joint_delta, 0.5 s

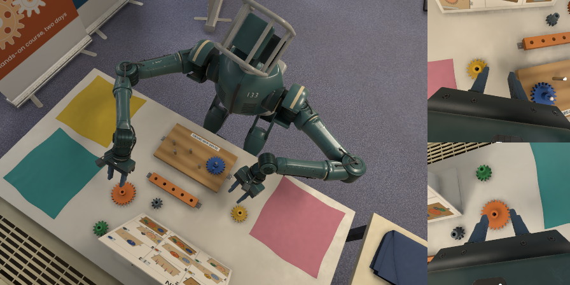R joints 96 41 -92 82 -107 68 44, 648 -237 903, 54 1 -84, 0 -100 -1, 47. L joints 102 64 -94 128 -105 68 46, 453 194 902, 50 -21 -84, -38 -92 0, 42. Torso joints 258. Base. Camera 763 208 1955, -39 -17 -90, -51 86 6

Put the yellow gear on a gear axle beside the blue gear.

R502500501500501502499500 L490544455441502435401500 T498 B500500500
